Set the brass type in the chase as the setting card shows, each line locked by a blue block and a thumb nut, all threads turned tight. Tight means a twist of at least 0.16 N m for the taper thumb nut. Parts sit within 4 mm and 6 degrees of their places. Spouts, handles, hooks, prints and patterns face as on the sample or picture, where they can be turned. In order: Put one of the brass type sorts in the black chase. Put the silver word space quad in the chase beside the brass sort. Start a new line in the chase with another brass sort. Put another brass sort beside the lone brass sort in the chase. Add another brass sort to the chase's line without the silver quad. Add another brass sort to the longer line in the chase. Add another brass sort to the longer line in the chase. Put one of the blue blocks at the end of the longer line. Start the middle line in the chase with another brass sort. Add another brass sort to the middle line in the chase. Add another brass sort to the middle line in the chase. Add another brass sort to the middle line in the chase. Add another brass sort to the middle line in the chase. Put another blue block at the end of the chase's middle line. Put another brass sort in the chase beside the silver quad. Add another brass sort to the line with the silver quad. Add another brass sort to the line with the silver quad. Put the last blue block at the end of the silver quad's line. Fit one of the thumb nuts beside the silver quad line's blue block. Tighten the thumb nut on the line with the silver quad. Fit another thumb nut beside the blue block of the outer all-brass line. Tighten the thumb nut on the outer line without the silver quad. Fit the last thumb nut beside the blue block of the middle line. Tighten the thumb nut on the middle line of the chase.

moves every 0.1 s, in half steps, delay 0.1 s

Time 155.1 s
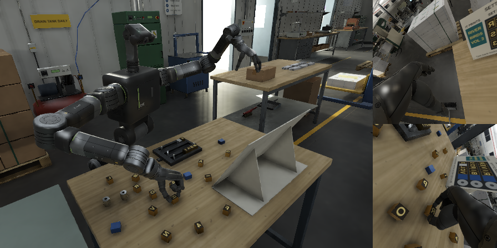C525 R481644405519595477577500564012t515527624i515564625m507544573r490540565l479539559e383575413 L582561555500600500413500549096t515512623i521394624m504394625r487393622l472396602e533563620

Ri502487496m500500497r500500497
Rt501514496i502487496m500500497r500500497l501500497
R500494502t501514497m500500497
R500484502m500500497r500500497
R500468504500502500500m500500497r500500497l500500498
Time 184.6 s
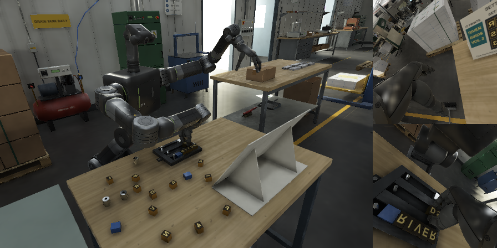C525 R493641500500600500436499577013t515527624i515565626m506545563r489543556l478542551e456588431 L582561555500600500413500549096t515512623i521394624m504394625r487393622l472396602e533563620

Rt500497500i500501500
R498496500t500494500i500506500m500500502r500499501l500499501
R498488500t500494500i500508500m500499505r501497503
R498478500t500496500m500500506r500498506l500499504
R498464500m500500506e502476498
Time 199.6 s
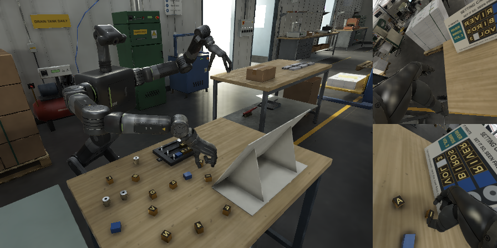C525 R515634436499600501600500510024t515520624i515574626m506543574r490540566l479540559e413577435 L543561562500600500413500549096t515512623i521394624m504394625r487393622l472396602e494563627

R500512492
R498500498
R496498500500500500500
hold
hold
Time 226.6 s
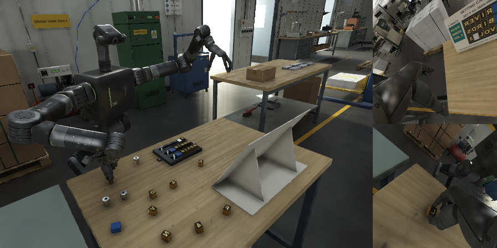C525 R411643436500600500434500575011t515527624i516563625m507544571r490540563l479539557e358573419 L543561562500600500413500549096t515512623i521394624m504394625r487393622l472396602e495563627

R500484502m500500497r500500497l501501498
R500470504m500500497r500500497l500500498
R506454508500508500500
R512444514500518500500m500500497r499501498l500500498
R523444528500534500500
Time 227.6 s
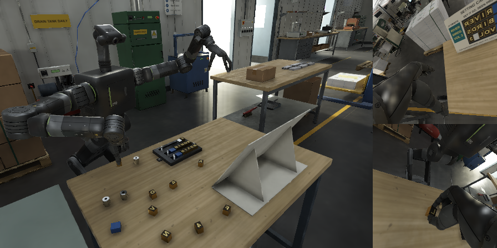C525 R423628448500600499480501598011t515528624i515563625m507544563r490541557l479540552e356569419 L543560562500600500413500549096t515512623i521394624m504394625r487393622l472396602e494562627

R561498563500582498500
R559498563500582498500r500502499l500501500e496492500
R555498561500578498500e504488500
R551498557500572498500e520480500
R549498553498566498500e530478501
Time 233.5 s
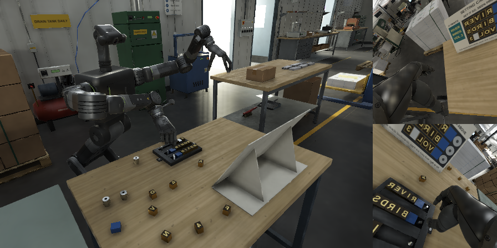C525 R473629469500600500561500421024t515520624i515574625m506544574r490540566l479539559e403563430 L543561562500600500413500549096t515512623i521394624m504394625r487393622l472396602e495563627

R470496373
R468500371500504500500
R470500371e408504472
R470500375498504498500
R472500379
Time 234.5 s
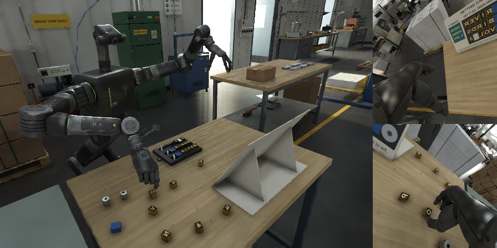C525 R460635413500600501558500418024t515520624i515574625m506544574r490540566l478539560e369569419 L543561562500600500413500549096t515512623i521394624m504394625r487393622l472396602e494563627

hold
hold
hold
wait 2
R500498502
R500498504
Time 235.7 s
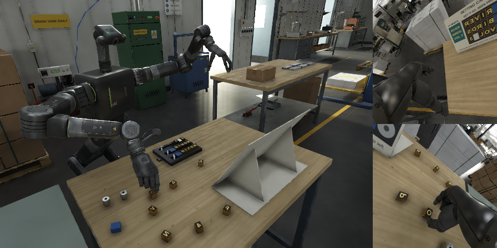C525 R460637412500600500557500418024t515520624i515574625m506544574r490540566l478539560e370569419 L543561562500600500413500549096t515512623i521394624m504394625r487393622l472396602e495563627

R496526498500502500500
R498530500i500495500
R500522500t500504500i500495500
R498512500i500495500
Rt500504500i500495500
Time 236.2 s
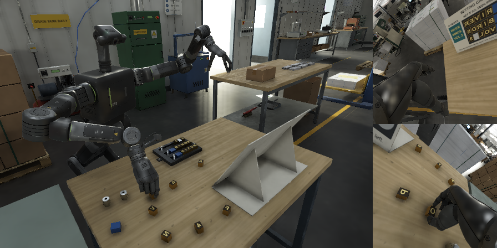C525 R460643412500600500556500417015t515526624i515567626m506544574r490540566l478539560e371571419 L543561562500600500413500549096t515512623i521394624m504394625r487393622l472396602e495563627

R498498502t500499500i500495500
Rt500502499i500497499
Rt501508498i501492497m500500498r500500498l501500498
Rt502515496i502488496m500500497r500500497
Ri502488496m500500497l501500497
Rm500500497r500500497
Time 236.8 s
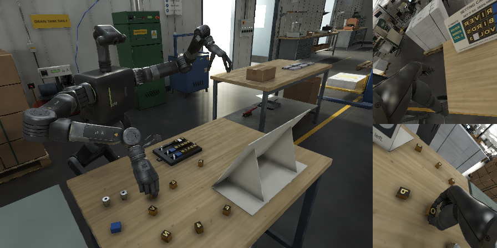C525 R460644412500600500556500417011t515527624i516564625m506544572r490540564l479539558e371572419 L543561562500600500413500549096t515512623i521394624m504394625r487393622l472396602e495563627

R498494502m500500497r500500497l501500497
R498484502m500500497r500500497
R500470502m500500497r500500497l500500498
R500454508500492500500m500500497r500501497l500500498e490482500
R502440518500482500500e488472502
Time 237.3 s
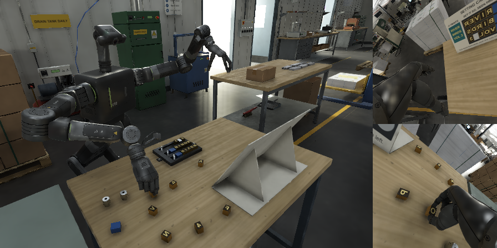C525 R460641412500600500556500417011t515528624i516564625m506544568r490540560l479539554e370571419 L543561562500600500413500549096t515512623i521394624m504394625r487393622l472396602e495563627

R503440536500466500500m500500497r500501498l500501498e482476502
R509448550500450500500
R509474566500434500500
R513484574500424500500m500501498r499501499l500501499
R513494578500420500500
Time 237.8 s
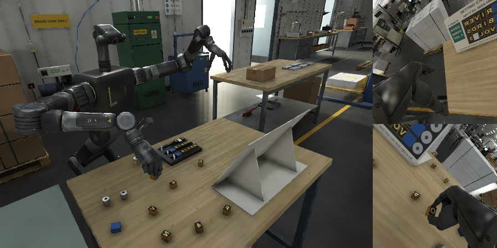C525 R462628425500600500587500450011t515528624i516564625m506544564r490541557l479540552e365566419 L543561562500600500413500549096t515512623i521394624m504394625r487393622l472396602e494563628

R513496582502418500500
R511498580502418500500r500502499l500501499e516496500
R513498580500418498500e526498500
R513498580500418498500e540500503
R513498580502418500500
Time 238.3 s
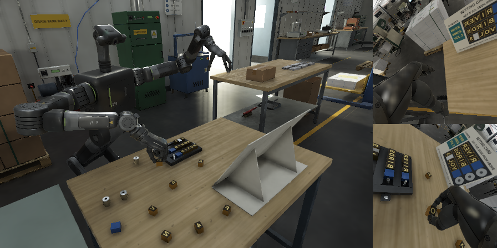C525 R466628444500600499599500516011t515528624i516564625m506545562r490543556l478542551e368566419 L543561562500600500413500549096t515512623i521394624m504394625r487393622l472396602e495563627

R513496582502418500500
R511500580500420500500
R513498580500418498500
R513498580502418500500
R513498580500418500500e591514530
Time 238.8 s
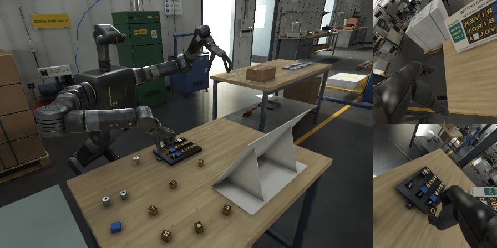C525 R470628466500600500561500579011t515528624i516564625m506545562r490544556l478542550e384570421 L543561562500600500413500549096t515512623i521394624m504394625r487393622l472396602e494563628

R513496580500418500500e599508540
R513496580500420500500e597510548
R513498580500420498500e599510558
R511498578500420498500e595508566
R511500572500424500500e591508574
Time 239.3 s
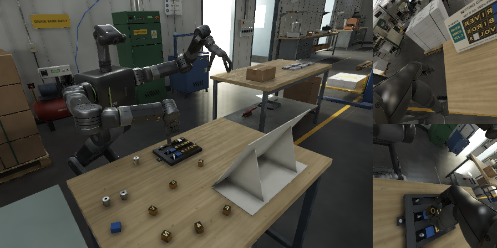C525 R474628488500600500489500599011t515528624i516564625m506545562r490544556l478542550e410573433 L543561562500600500413500549096t515512623i521394624m504394625r487393622l472396602e494563627

R509510562500436500500e575510569
R505522550500448500500e559514561
R501526530500468500500
R500524514500484500500
R498514504500494500500
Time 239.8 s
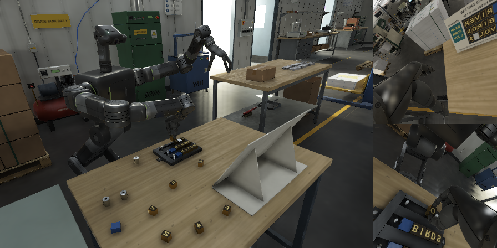C525 R477633503500600500439500579011t515528624i516564625m506545562r490544556l478542550e428577449 L543561562500600500413500549096t515512623i521394624m504394625r487393622l472396602e495563627

hold
R498498500500500498500
hold
hold
R496500500
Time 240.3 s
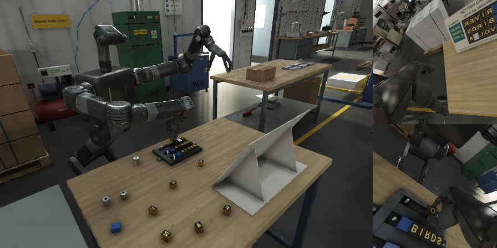C525 R477634504500600500437500578011t515528624i516564625m506545562r490544556l478542550e429578450 L543561562500600500413500549096t515512623i521394624m504394625r487393622l472396602e495563627

R496506500500498500500
R496514500
R498522502
R500522502
R500518500
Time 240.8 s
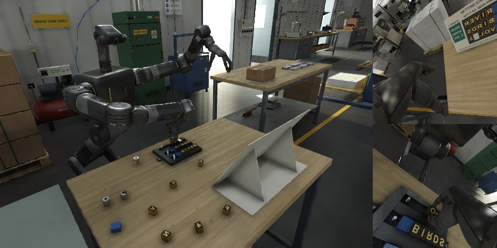C525 R476638504500600500437500577011t515528624i516564625m506545562r490544556l478542550e429580450 L543561562500600500413500549096t515512623i521394624m504394625r487393622l472396602e495563627

R500512500
R498510500
hold
R498500500
hold
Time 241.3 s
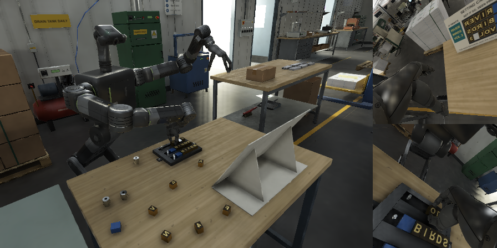C525 R477642504500600500437500578011t515528624i516564625m506545562r490544556l478542550e429582451 L543561562500600500413500549096t515512623i521394624m504394625r487393622l472396602e495563627

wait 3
R496498498
hold
R496496498
R496496498
hold
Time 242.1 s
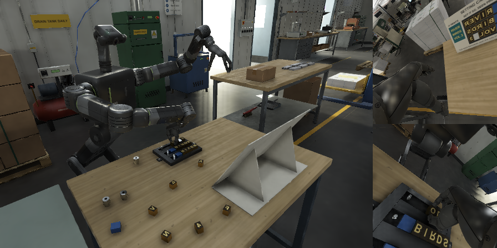C525 R477642504500600500437500578011t515528624i516564625m506545562r490544556l478542550e429582451 L543561562500600500413500549096t515512623i521394624m504394625r487393622l472396602e495563627

hold
Rt501507499i501494499
Rt500499500i500499500
R498496500i500501500
Rt500498500i500501500
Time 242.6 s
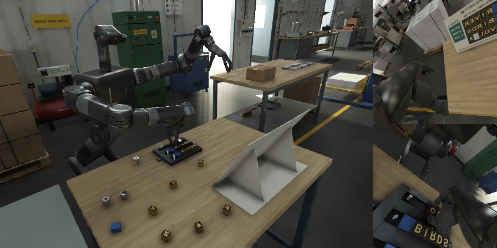C525 R477641504500600500437500578013t515527624i516565625m506545562r490544556l478542550e429582451 L543561562500600500413500549096t515512623i521394624m504394625r487393622l472396602e495563627

Rt500498500i500502500
R498496498t500498500i500503500
R498484498t500495500i500506500m500499504r500498504l500499503e500488500
R496470496500502500500i500506500m500498507r500499503e498480496
R494454484500512500500i499504500m500499508r500498506l501498506e486474482
R493446466500526500500i499502500m500500506r500499504l501499503e471472463
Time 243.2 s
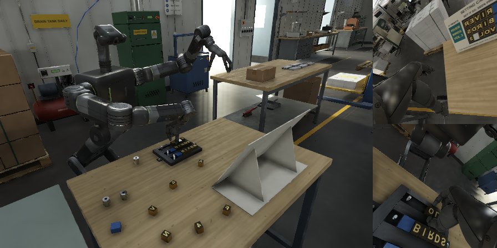C525 R477637503500600500438500578021t515521624i516572625m506543568r490542559l478541553e428578449 L543561562500600500413500549096t515512623i521394624m504394625r487393622l472396602e494563627

R489452438500544500500m500500505r500500504e447476441
R488466414500560500500m500500502r500500502l500500502e423482427
R486480396502572500500t500499500m500500502r500500502e407490422
R484492388500580500500r500500502e399492428
R482500384500584500500r500500502l500500502e391496436
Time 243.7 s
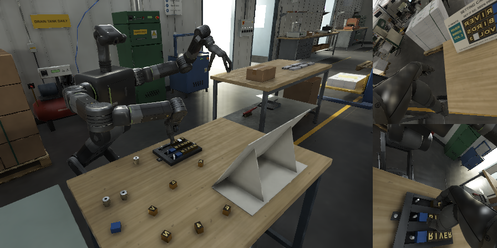C525 R475628486500600500477500597023t515520624i515573625m506543573r490541564l478540557e412574434 L543561562500600500413500549096t515512623i521394624m504394625r487393622l472396602e495563627

R484496384500584500500r500499501e391494448
R484498382500584500500r500499501l501500501e399492460
R484498386500582500500e405490470
R484498384500584500500e412488478
R484500384498584500500
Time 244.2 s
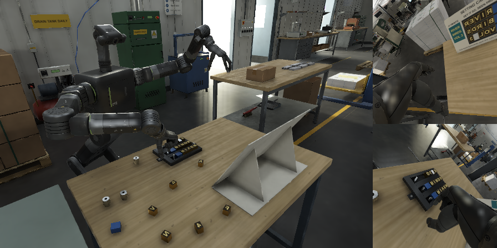C525 R470628451500600500560500580023t515520624i515574625m506543574r490540566l479540559e380572420 L543561562500600500413500549096t515512623i521394624m504394625r487393622l472396602e494563627

R484498384498584500500
R484498384500584500500
R484498386500584500500
R486498384498584500500e470486499
R486498386498582500500e480480502
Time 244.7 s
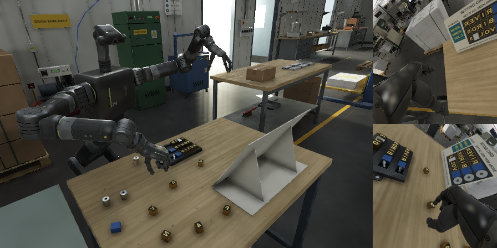C525 R466628422500600501598500521023t515520624i515574625m506543574r490540566l479540559e366570419 L543561562500600500413500549096t515512623i521394624m504394625r487393622l472396602e494563627

R486502390498580500500
R488518406498570500500
R491536428498556500500
R495540452498536502500
R496534474498520502500
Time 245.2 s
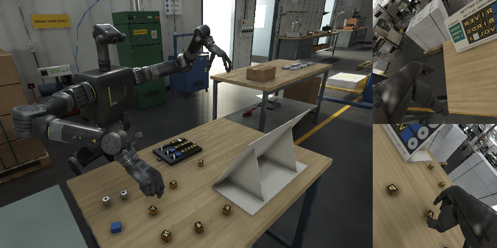C525 R463634394501600500588500453023t515520624i515574625m506543574r490540566l479540559e366569419 L543561562500600500413500549096t515512623i521394624m504394625r487393622l472396602e494562628

R498518492
R498504500500502500500
hold
hold
hold
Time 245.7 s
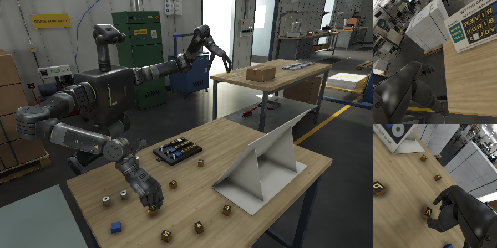C525 R462637391500600500585500448023t515520624i515574625m506543574r490540566l479540559e366570419 L543561562500600500413500549096t515512623i521394624m504394625r487393622l472396602e494562628

hold
R500498502
R502496504
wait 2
R498498502
hold
R498506500t500504501i500495500
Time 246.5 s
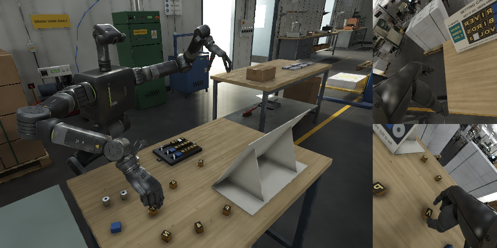C525 R463637392500600500586500448023t515520624i515574625m506543574r490540566l479540559e367570419 L543561562500600500413500549096t515512623i521394624m504394625r487393622l472396602e494562628

R496520500498502498500
R496526500t500504500i500495500
R498524500t500505500i500495500
R500518500t500505500i500495500
Rt500505500i500494500
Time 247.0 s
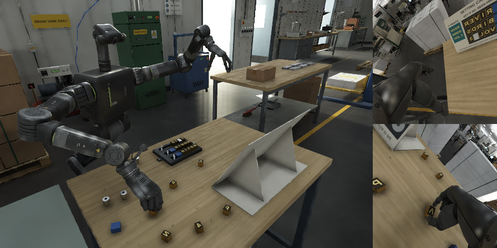C525 R463642391501600499585499447016t515525625i515568626m506543574r490540566l479540559e367572419 L543561562500600500413500549096t515512623i521394624m504394625r487393622l472396602e494562628

R498498502t500500499i500494500
Rt500504499i500496499
Rt500511497i501491497m500500498r500500498l500500498
Rt501517496i502488496m500500497r500500497
Ri502487496m500500497r500500497l501500497
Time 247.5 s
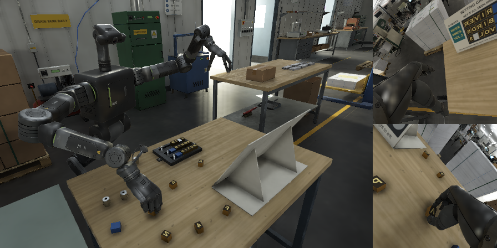C525 R463644392501600499585499447012t515527624i515564626m506543574r490540565l479540559e367572419 L543561562500600500413500549096t515512623i521394624m504394625r487393622l472396602e494562628

Ri502486496m500500497r500500497
Rm500500497r500500497l501500498
R500490502m500500497r500500497l500500498
R500476502
R500458508500496500500t502515496m500500497r500500497l500500498e494482500
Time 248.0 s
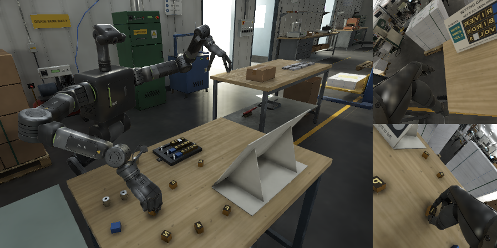C525 R463642392501600499585499447011t515528624i515564626m506544568r490540560l479540554e367572419 L543561562500600500413500549096t515512623i521394624m504394625r487393622l472396602e494562628

R500442520500486500500e490478500
R501438542500470500500i502486495m500500497r500501498l500501498e486484500
R505442568500452500500e482484502
R506462590502436502500m500501498r499501499l500501499
R508478606502422500500
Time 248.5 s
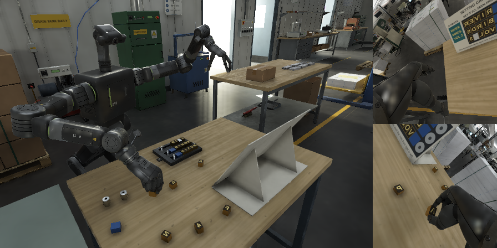C525 R463629402500600499596499472011t515528624i515564625m507544564r490541558l479541552e364568419 L543561562500600500413500549096t515512623i521394624m504394625r487393622l472396602e494563627

R510494616500414500500m500501498r500501499l500501499
R510498614500414500500
R510498616502414500500
R508498618502414500500r499501499e554506503
R508498620502414500500
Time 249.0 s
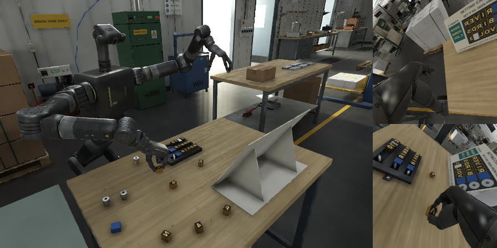C525 R466628433500600500588500548011t515528624i515564625m507545562r490542556l478542551e368570419 L543561562500600500413500549096t515512623i521394624m504394625r487393622l472396602e494563628

R510498616500414500500
R510500616500414500500
R508498616500414502500e594508524
R508498618502414502500e603504534
R508498616502414500500e607504544
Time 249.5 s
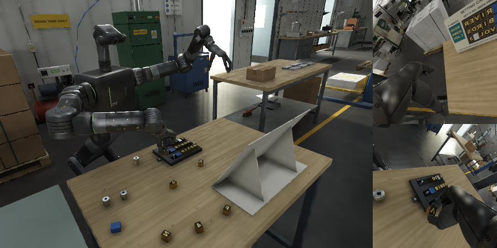C525 R469628464500600499526501597011t515528624i515564625m507545562r489542556l478542551e389572423 L543561562500600500413500549096t515512623i521394624m504394625r487393622l472396602e494563627

R508496614500416500500e605504554
R508498612500418500500e609506566
R508504604500424500500e599508572
R504514586500436500500e583512570
R503522562500452500500e557514555
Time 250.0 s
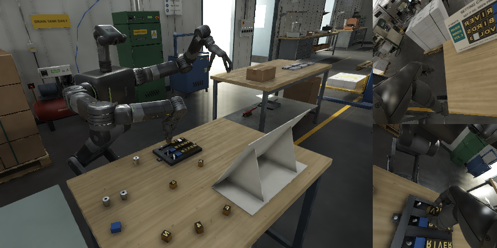C525 R472629493500600500453500588011t515528624i515564625m507545562r489542556l478542551e417574438 L543561562500600500413500549096t515512623i521394624m504394625r487393622l472396602e495563627

R499528536500472500500e533516535
R498522514500488498500
R498510504
hold
hold
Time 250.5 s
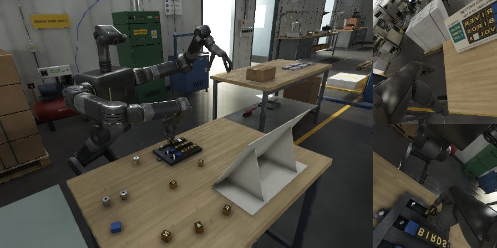C525 R473634500500600500437501578011t515528624i515564625m507545562r489542556l478542551e425577446 L543561562500600500413500549096t515512623i521394624m504394625r487393622l472396602e495563627

hold
hold
hold
R496498496
hold
hold
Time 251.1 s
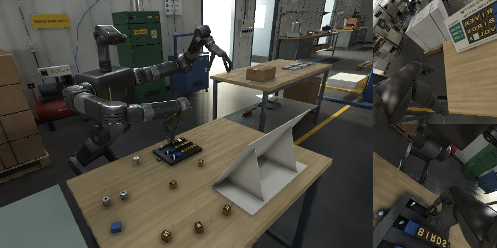C525 R473634500500600499438501578011t515528624i515564625m507545562r489542556l478542551e425577446 L543561562500600500413500549096t515512623i521394624m504394625r487393622l472396602e495563627

hold
R496502500500496500500t500515496r500501500
R496506502
R496516502500496500500
R498522502
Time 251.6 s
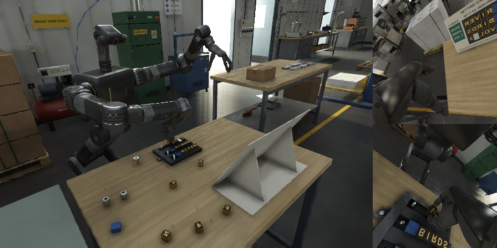C525 R472636501500600499436501577011t514528624i515564625m507545562r490543556l478542551e426578446 L543561562500600500413500549096t515512623i521394624m504394625r487393622l472396602e495563627

R498520500
R500516500
R500514502
R498510502
R498504500
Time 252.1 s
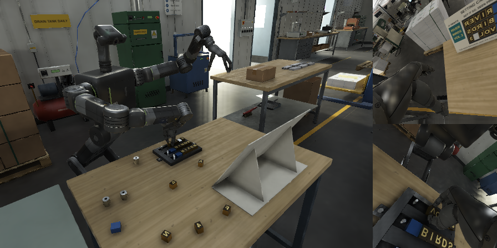C525 R473641501500600499436501576011t514528624i515564625m507545562r490543556l478542551e426581447 L543561562500600500413500549096t515512623i521394624m504394625r487393622l472396602e495563627

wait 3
Rt501508498i501493498
Rt500501500i500499500
Rt500499500i500501500
Rt500498500i500501500
Rt500498500i500502500
R498494498t500498500i500503500
R498484498t500494500i500507500m500499504r500498503l501498502
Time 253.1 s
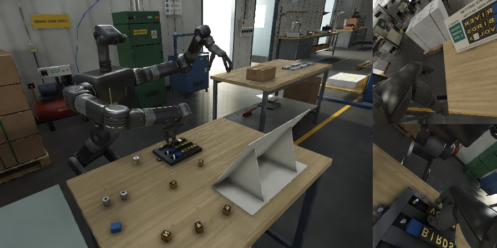C525 R473642501500600499436501576015t514525625i515566625m507545562r490543556l478542551e426581447 L543561562500600500413500549096t515512623i521394624m504394625r487393622l472396602e495563627

R496472496500502500500m500498507r500497504l501498503e498482496
R492456488500512500500i500505500m500499509r500498506l501498506e486472484
R488446474500522500500e471470467
R483448452502540500500t501500500m500500505l500499503e449474449
R477464432500556500500r500500502l500500502e423482433
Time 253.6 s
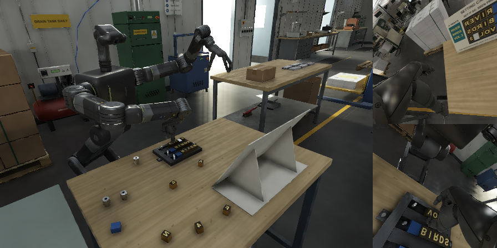C525 R472633498500600499442501582024t514520625i515574625m507543571r490540562l479539557e423576443 L543561562500600500413500549096t515512623i521394624m504394625r487393622l472396602e494563627

R472478413500570500500r500500502l500500502e401486426
R468494405500578500500r500500502e385494428
R468496401500582500500r500500502e379494438
R468498403500582500500e383494452
R470498403500582500500e383492464
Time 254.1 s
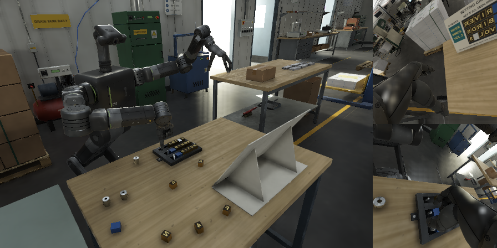C525 R465628476500600499503501600024t515520625i515574625m507543574r490540565l478539559e396572425 L543561562500600500413500549096t515512623i521394624m504394625r487393622l472396602e495563627

R468498403500580500500e384496474
R468498401500582500500e392494484
R470500403500582500500e400496492
R470498403500582498500e410496500
R468500403500582500500
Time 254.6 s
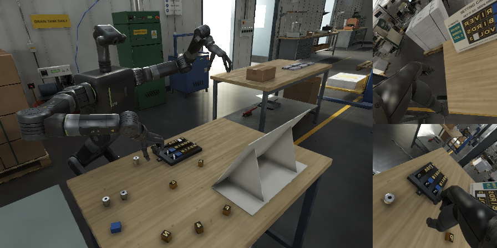C525 R457628449500600500572500569024t515520625i515574625m507543574r490540566l478539559e366571419 L543561562500600500413500549096t515512623i521394624m504394625r487393622l472396602e495563627

R468498405500580500500
R470500403498582500500
R472496403498582500500
R470496403500582500500
R470498405500582502500
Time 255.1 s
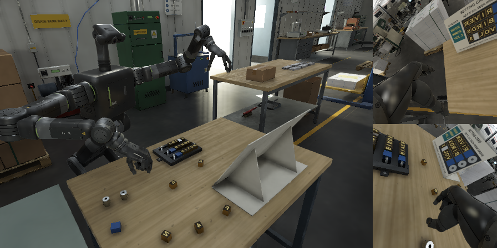C525 R448628422500600500600500500024t515520625i515574625m507543574r490540566l478539559e347571421 L543561562500600500413500549096t515512623i521394624m504394625r487393622l472396602e494562628

R470498405500584502500
R470498403498584500500
R470498403498582500500
R470500405498582502500e522492492
R472504407500580502500e532490493
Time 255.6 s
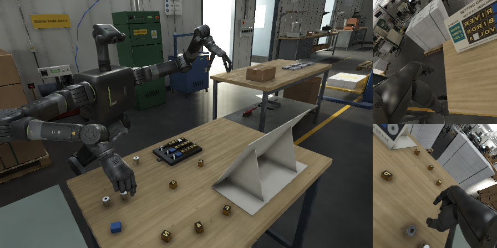C525 R440628396501600500572500431024t515520625i515574625m507543574r490540566l478539559e343572422 L543561562500600500413500549096t515512623i521394624m504394625r487393622l472396602e494562628

R477516420498570502500e536496493
R481532440498554502500e538500493
R487538464500534502500
R492532480500518500500
R498516494498508500500
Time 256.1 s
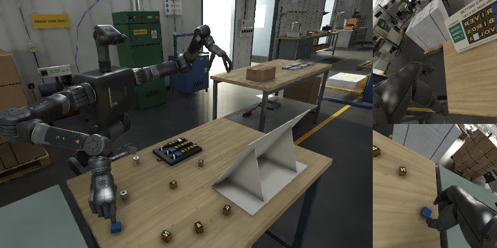C525 R434636377500600500523500403024t515520625i515574625m507543574r490540566l478539559e352572420 L543561562500600500413500549096t515512623i521394624m504394625r487393622l472396602e495563627

hold
hold
hold
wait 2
R500496502
R500496504
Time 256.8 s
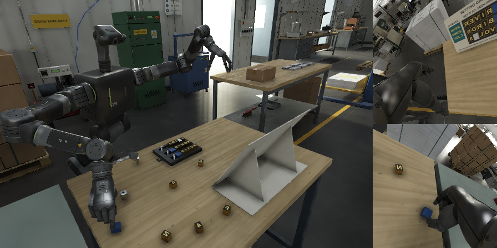C525 R434637376500600500521500402024t515520625i515574625m507543574r490540566l478539559e353572420 L543561562500600500413500549096t515512623i521394624m504394625r487393622l472396602e495563627

hold
hold
hold
R500514500500502500500t500505500i500495500
R500530500502502500500
R500534500t500505500i500495500
